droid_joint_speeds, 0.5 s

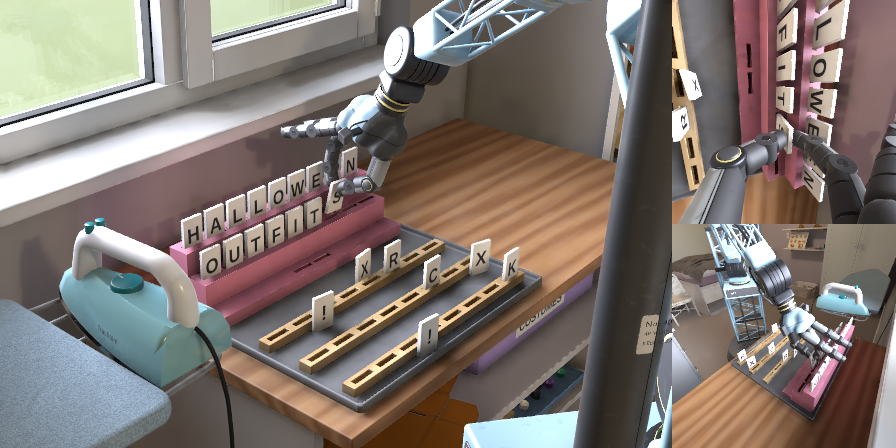R joints 7 44 25 85 1 31 -31, 900 208 138, 32 34 -88, 71 53 46, 1, tips 0 -8 175, 30 127 155, 0 17 180, -30 127 155. Torso joints 425. Camera -621 545 823, 88 -19 -44, -20 -98 2

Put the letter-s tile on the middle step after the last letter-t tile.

[0.01, 0.02, 0.01, -0.02, 0.00, -0.01, -0.01, 1.00, 0.000, 0.000, 0.000, 0.000, 0.000, 0.000, 0.000, 0.000, 0.000, 0.000, 0.000, 0.000, 0.000]
